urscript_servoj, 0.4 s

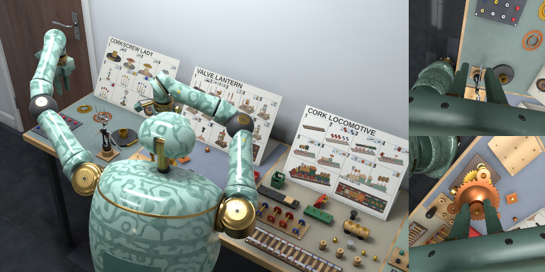R joints 130 -9 -73 78 -121 137 88, 411 109 255, 0 0 -100, 72 70 0, 23. L joints 152 57 -116 47 163 -154 -53, 516 579 284, -1 0 -100, 97 -26 -1, 28. Torso joints 168. Base. Camera -852 -444 1299, 76 24 -60, 32 -95 2
servoj([2.2734, -0.1633, -1.2657, 1.3639, -2.1168, 2.3853, 1.5409]) # right
rq_move(202) # right
servoj([2.6488, 0.9986, -2.0242, 0.8280, 2.8512, -2.6907, -0.9288]) # left
rq_move(191) # left
set_torso([0.168])
set_base([0.000, 0.000, 0.0000])

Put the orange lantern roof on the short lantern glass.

servoj([2.2648, -0.1616, -1.2669, 1.3725, -2.1196, 2.3807, 1.5479]) # right
rq_move(255) # right
set_base([0.000, 0.000, 0.0004])
